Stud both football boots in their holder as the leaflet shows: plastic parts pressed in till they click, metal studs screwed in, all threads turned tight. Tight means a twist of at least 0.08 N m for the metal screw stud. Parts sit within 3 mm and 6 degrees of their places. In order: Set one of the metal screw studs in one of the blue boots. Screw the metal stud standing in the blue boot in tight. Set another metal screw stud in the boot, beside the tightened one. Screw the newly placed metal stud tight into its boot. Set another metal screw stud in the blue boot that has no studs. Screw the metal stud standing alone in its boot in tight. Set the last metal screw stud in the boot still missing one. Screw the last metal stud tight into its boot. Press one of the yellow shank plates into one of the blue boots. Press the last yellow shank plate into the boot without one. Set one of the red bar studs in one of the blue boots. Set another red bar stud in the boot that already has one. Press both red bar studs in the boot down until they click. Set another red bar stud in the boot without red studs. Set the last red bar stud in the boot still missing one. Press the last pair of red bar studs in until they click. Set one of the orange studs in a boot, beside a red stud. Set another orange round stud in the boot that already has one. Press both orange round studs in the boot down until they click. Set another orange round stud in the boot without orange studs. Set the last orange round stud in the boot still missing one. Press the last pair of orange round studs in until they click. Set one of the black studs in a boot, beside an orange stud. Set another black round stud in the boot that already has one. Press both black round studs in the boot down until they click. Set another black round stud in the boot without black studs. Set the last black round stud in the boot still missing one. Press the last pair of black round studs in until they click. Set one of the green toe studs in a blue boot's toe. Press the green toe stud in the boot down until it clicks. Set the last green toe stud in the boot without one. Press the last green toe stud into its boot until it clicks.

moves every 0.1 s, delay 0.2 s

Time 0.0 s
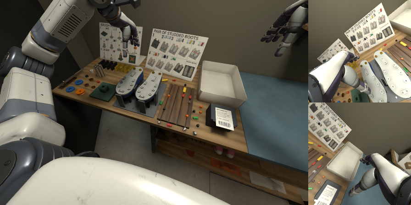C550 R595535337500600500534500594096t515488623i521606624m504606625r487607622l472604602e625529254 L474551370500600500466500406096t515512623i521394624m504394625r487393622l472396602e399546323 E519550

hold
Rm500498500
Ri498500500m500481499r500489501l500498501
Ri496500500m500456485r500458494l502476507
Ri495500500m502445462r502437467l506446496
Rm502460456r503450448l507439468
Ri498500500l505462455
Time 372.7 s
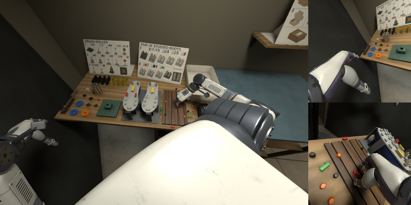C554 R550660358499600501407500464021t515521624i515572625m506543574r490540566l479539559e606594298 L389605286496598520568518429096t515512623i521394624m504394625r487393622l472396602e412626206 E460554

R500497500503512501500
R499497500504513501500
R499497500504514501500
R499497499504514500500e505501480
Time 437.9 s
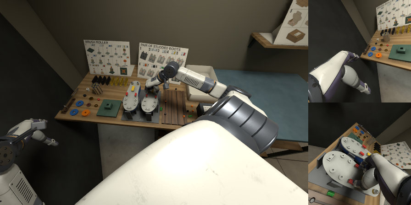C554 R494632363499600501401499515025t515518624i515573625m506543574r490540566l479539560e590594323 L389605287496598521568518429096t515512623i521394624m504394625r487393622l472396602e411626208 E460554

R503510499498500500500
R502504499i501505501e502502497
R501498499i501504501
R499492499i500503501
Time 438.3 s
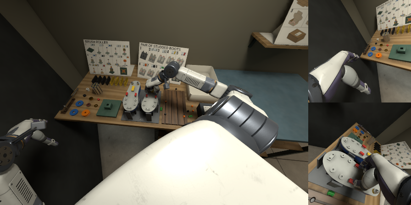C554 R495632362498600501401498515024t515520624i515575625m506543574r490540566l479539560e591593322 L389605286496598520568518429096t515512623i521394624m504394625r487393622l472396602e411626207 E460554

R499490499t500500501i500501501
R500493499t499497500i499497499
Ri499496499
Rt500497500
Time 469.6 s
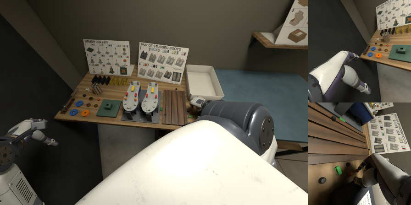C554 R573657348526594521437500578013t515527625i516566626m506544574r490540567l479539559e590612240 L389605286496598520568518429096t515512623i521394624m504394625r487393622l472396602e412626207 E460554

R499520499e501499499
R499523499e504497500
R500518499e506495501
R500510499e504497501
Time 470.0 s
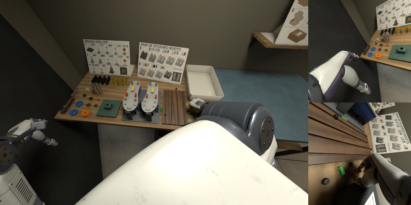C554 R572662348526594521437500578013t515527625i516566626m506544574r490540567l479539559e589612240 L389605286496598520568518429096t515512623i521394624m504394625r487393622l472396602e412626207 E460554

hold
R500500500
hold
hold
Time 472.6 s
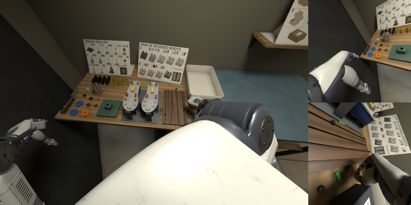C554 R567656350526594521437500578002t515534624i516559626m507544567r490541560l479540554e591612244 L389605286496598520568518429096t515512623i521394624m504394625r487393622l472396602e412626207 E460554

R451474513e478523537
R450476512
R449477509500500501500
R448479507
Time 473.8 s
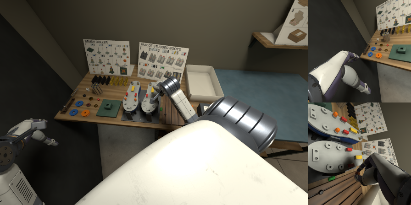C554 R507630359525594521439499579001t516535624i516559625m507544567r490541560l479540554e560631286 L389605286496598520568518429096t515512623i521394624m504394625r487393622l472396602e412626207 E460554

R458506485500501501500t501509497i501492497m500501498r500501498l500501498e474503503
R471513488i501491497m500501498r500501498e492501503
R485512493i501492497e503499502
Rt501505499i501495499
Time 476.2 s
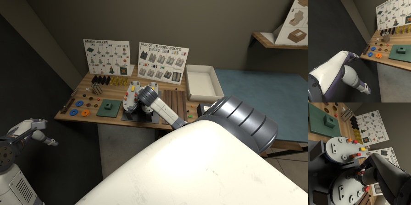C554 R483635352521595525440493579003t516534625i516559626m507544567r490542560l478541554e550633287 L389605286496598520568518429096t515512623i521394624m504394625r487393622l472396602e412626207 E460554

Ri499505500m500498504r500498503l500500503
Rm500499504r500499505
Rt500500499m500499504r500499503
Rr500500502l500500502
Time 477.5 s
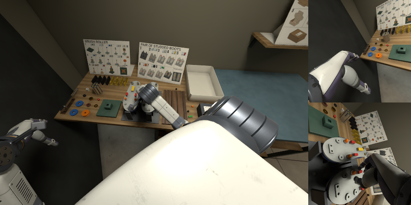C554 R486630352521595525440493579013t515527624i515567626m506543574r490540566l479540559e549633289 L389605286496598520568518429096t515512623i521394624m504394625r487393622l472396602e412626207 E460554

R563507505499499499500
R568512506499499498500
R570517506
R568519506
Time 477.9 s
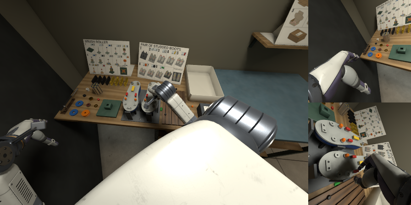C554 R506630353522595523439495579013t515527624i515567626m506543574r490540566l478539560e563631285 L389605286496598520568518429096t515512623i521394624m504394625r487393622l472396602e412626206 E460554

R568522506500500498500
R568523506499500498500
R568525506499499498500e533473463
R567527506e528473466
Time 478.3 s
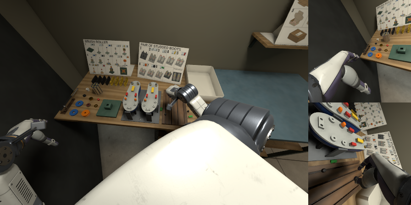C554 R533638355524594523438497579013t515527624i515567626m506543574r490540566l478539560e586622270 L389605286496598520568518429096t515512623i521394624m504394625r487393622l472396602e412626207 E460554

R567529506500500499500e524473471
R565529505499500498500e522474480
R555528504
R540524503
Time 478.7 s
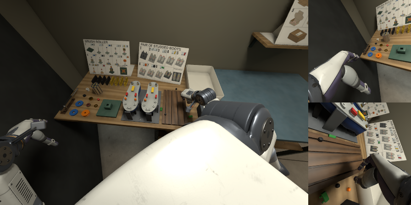C554 R559648357525594522438499578013t515527624i515567626m506543574r490540566l478539560e598611257 L389605286496598520568518429096t515512623i521394624m504394625r487393622l472396602e412626207 E460554

R522516502
R509507501
hold
hold
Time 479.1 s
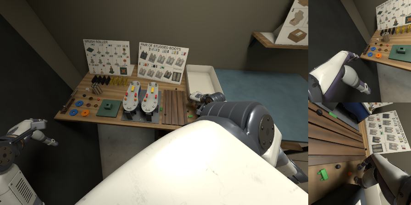C554 R573656358526594521437500578013t515527624i515567626m506543574r490540566l478539560e602604253 L389605286496598520568518429096t515512623i521394624m504394625r487393622l472396602e412626207 E460554

hold
hold
R499508499
R498516499500499499500
R499519499
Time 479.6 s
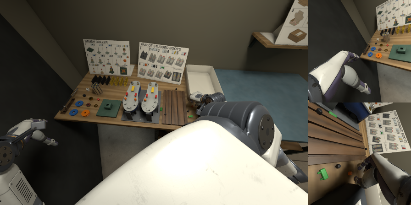C554 R573657358527594521437500578013t515527624i515567626m506543574r490540566l478539560e603604253 L389605286496598520568518429096t515512623i521394624m504394625r487393622l472396602e412626207 E460554

R499517500
R500514500
R500511500
hold
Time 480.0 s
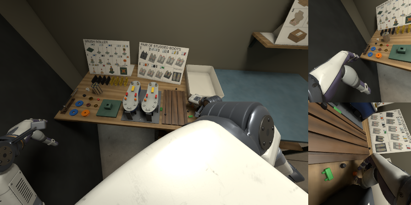C554 R573663358527594522437501577013t515527624i515567626m506543574r490540566l478539560e601606253 L389605286496598520568518429096t515512623i521394624m504394625r487393622l472396602e412626207 E460554

R500502500
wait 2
Rt500503500i501493499
hold
Rt500503501i500493500
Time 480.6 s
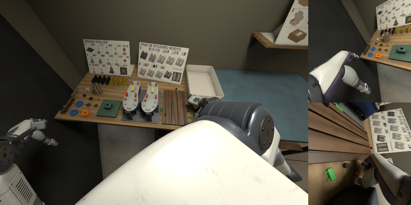C554 R573666358527594521437501577013t515527624i515567626m506543574r490540566l478539560e600607253 L389605286496598520568518429096t515512623i521394624m504394625r487393622l472396602e412626207 E460554

Rt500503500i500496500
Rt500504500i500495500
Rt500505500i501494500
Rt500501500i500498500
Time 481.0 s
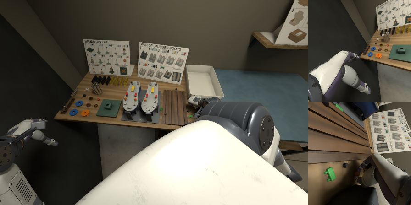C554 R573666358527594522437501577006t515531624i516559626m506543574r490540566l478539560e600607253 L389605286496598520568518429096t515512623i521394624m504394625r487393622l472396602e412626207 E460554

Rt501504499i501495498m500500499r500500499l501500499
Rt501509497i501491496m500500497r500500497l501500497
Rt501510497i501491496
Rt501511497i502490497m500500497r500500497l501501497
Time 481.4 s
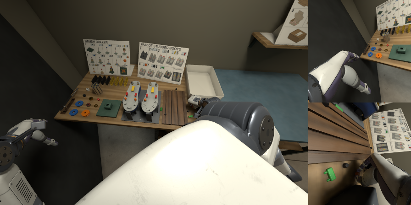C554 R573666358527594522437501577003t515532625i516557626m506543574r490540566l478539559e600607253 L389605286496598520568518429096t515512623i521394624m504394625r487393622l472396602e412626207 E460554

Rm500500497r500500497l501501497
Rm500500497r500500497
Rm500500497r500500497l500500498
hold
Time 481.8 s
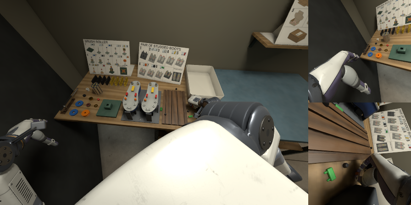C554 R573666358527594522437501577002t515533624i517556626m506544570r490540562l479540556e600607253 L389605286496598520568518429096t515512623i521394624m504394625r487393622l472396602e412626207 E460554

R500499500m500500497r500501497l500500498
R499494500
R498488500t502510497m500500497r500501498l500501498
R492484499500497501500
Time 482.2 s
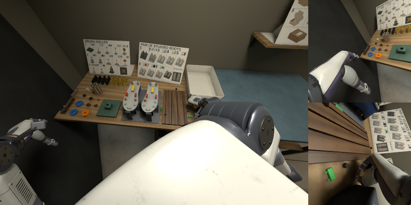C554 R573666358527594521437501577002t515533624i517556626m506544567r490540559l479540553e600607253 L389605286496598520568518429096t515512623i521394624m504394625r487393622l472396602e412626207 E460554

R485484497500494501500m500501498r500501499l500501499
R474481496500490500500
R465478495500488500500
R457475494500486500500r499501499l500501500
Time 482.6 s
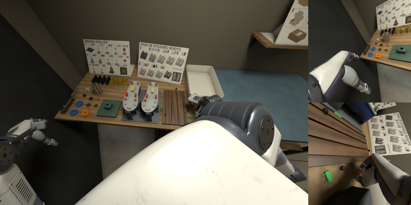C554 R570660358526594523434500575002t515533624i517556626m506544564r490541557l478541551e602605254 L389605286496598520568518429096t515512623i521394624m504394625r487393622l472396602e412626207 E460554

R453475494500485501500
R451475494500484501500
R451476493500484501500
R451477493500485501500
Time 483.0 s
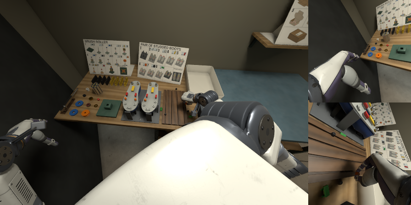C554 R555651356521594527422500562002t515533624i517556626m506545563r490542556l478542551e605603259 L389605286496598520568518429096t515512623i521394624m504394625r487393622l472396602e412626207 E460554

R450478493500485501500e497504532
R449479494500484501500t503510497r500501499
R450480494500484501500
R452481494500484501500
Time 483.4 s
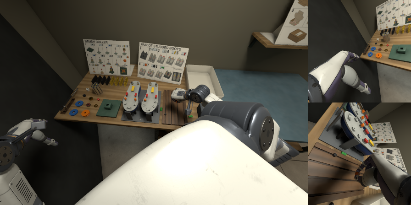C554 R535642354514594531411499545002t515533624i517556626m506545563r490542556l478542551e606603270 L389605286496598520568518429096t515512623i521394624m504394625r487393622l472396602e412626207 E460554

R453483494500485501500
R455485494500485501500
R459488494500485501500
R468493496500487501500
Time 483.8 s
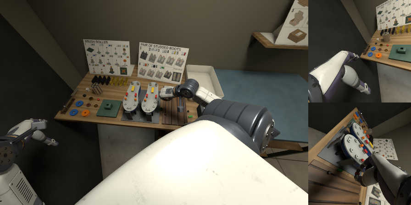C554 R513634351506594534403498522002t516533624i517556626m506545563r490543556l478542551e602603291 L389605286496598520568518429096t515512623i521394624m504394625r487393622l472396602e412626206 E460554

R478498497500490501500
R489500499500494501500
R496500499
hold
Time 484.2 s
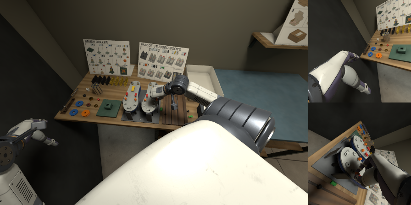C554 R502632350500594535400498507002t516533624i517556626m506545563r490543556l478542551e599603300 L389605286496598520568518429096t515512623i521394624m504394625r487393622l472396602e412626206 E460554

hold
hold
R500501500500500501500
R499504500500500503500
R499506499500499504500
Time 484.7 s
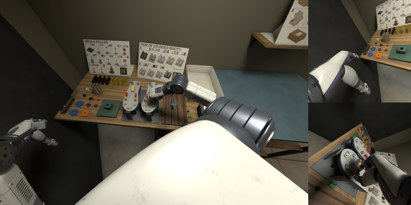C554 R501632350499594535400497505002t516533624i517556626m506545563r490543556l478542551e598603301 L389605286496598520568518429096t515512623i521394624m504394625r487393622l472396602e412626206 E460554

R500506499
R500505500500500502500
R500505500
R500505500
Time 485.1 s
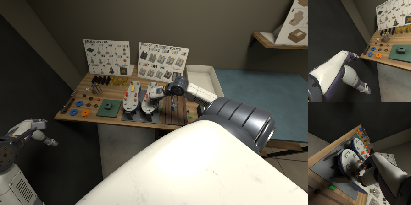C554 R500633349495594535400493504002t516533624i517556626m506545563r490543556l478542551e599603299 L389605286496598520568518429096t515512623i521394624m504394625r487393622l472396602e412626207 E460554

R500504500
hold
hold
hold
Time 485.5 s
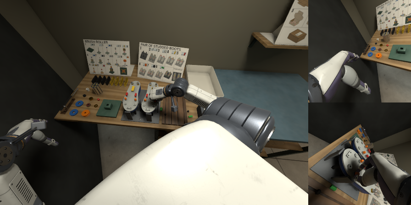C554 R500635349494594535400492505002t516533624i517556626m506545563r490543556l478542551e599604297 L389605286496598520568518429096t515512623i521394624m504394625r487393622l472396602e412626207 E460554

Rt501506499i500494498
Rt500501500i500499500
Rt500498500i500502500
Rt500497500i500504500
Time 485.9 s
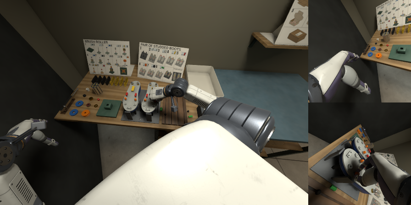C554 R500635349494594535400492505003t516533624i517556626m506545563r490543556l478542551e599604297 L389605286496598520568518429096t515512623i521394624m504394625r487393622l472396602e412626207 E460554

Rt500493499i499510499m500500502r500499501l500499501
Rt500481499i499520499m500501504r500499502l500500503
Rt499487500i499517500m500499507r500498506l500499504
Ri499510500m500500504r500499504l501497504
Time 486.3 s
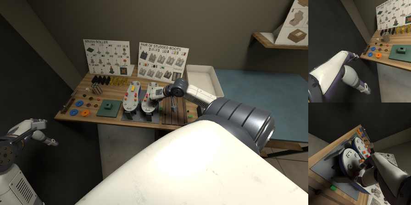C554 R500635349494594535400492505012t516527624i516564625m506545564r490542556l478541552e599604297 L389605286496598520568518429096t515512623i521394624m504394625r487393622l472396602e412626206 E460554

Rm500499505r500499507l501498505
Rm500499505
hold
Rr500500502l501500501
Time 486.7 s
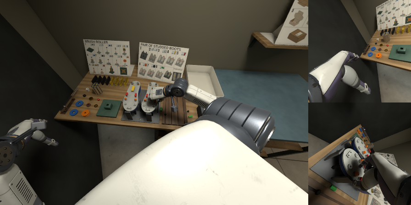C554 R500635350494594535400492505030t515516624i515577625m506544570r490541562l478539556e599604297 L389605286496598520568518429096t515512623i521394624m504394625r487393622l472396602e412626207 E460554

R499498500
R498493500498500499500l500500501
R496487501495501499500
R492481503491502498500e489498524
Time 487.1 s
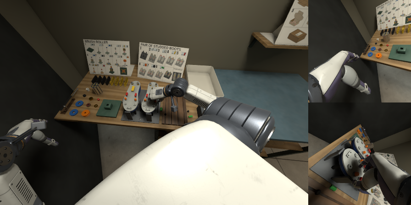C554 R500635350494594535400492505029t515516624i515577625m506543574r490540566l479539559e599604297 L389605286496598520568518429096t515512623i521394624m504394625r487393622l472396602e412626207 E460554

R488479505486504498500
R483480508480505497500
R483488508479506497500
R487503506483505498500
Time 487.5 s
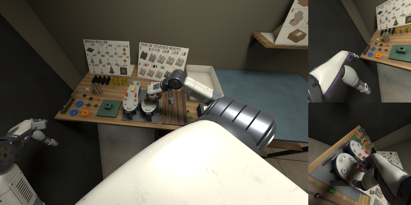C554 R496627350498598517401496510029t515516624i515578625m506543574r490541566l478539560e592603310 L389605286496598520568518429096t515512623i521394624m504394625r487393622l472396602e412626207 E460554

R493514503489503499500
hold
R500504500
R500500500
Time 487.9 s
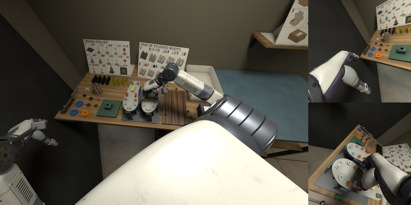C554 R492629351501600500401501515029t515516624i515578625m506543574r490541566l478539560e587604315 L389605286496598520568518429096t515512623i521394624m504394625r487393622l472396602e412626206 E460554

hold
hold
R500503500500500501500
R500506500
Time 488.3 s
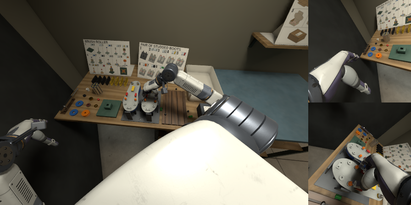C554 R492630351500600500401500515029t515516624i515578625m506543574r490541566l478539560e586604315 L389605286496598520568518429096t515512623i521394624m504394625r487393622l472396602e412626206 E460554

R500509500500500501500
R500510500
R500510500
R501512500t500501500
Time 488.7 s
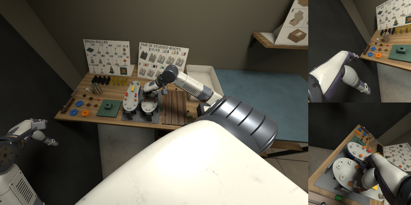C554 R492632352499600500401499515030t515516624i515577625m506543574r490541566l478539560e587605314 L389605286496598520568518429096t515512623i521394624m504394625r487393622l472396602e412626207 E460554

R501512500
hold
hold
R500516500t500502500
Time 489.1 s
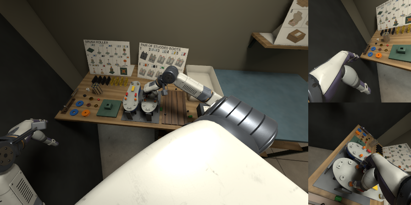C554 R492632352498600501401498515030t515516624i515577625m506543574r490541566l478539560e587605315 L389605286496598520568518429096t515512623i521394624m504394625r487393622l472396602e412626207 E460554

R500519500
R501521500499500498500i501500501
R501522501498500497500
Rt500504501
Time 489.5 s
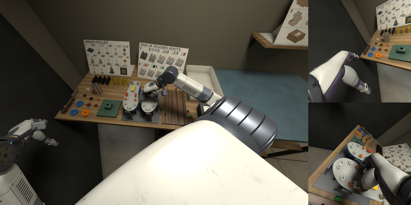C554 R492633353498600502401498515030t515515624i514577625m506543574r490541566l478539560e586605315 L389605286496598521568518429096t515512623i521394624m504394625r487393622l472396602e412626208 E460554

R501522501498499496500
R501522501498499495500
Rt500505500i501501501
R503517500498500498500t500506500
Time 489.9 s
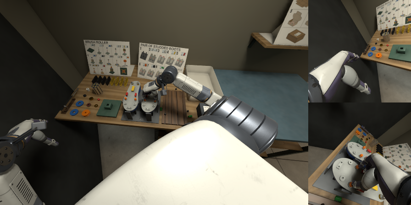C554 R491632353500600502401499515031t515514625i515576625m506543574r490541566l478539560e586605316 L389605287496598521568518429096t515512623i521394624m504394625r487393622l472396602e412626208 E460554

R503511500498500501500t500507500i501502502
R503505500i501502501
R501499500t500506499
R500494500t500505499
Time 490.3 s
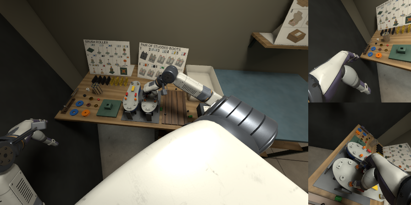C554 R492632352499600501401498515030t515516625i515577626m506543574r490541566l478539560e586605315 L389605286496598520568518429096t515512623i521394624m504394625r487393622l472396602e412626207 E460554

R499489499t500502499
R500490499501500500500t500497500i500499500
Rt500496500
Ri499499499
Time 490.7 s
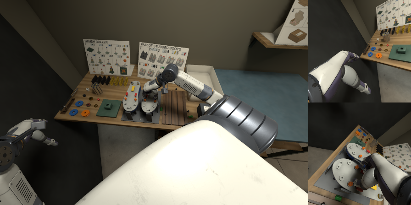C554 R492629351499600500401499515025t515521624i516578626m506543574r490541566l478539560e587604315 L389605286496598520568518429096t515512623i521394624m504394625r487393622l472396602e412626207 E460554

R500500501t500498500
hold
R505495500500503500500t500505500i500490500
R513488500500508500500t500510500e510497493
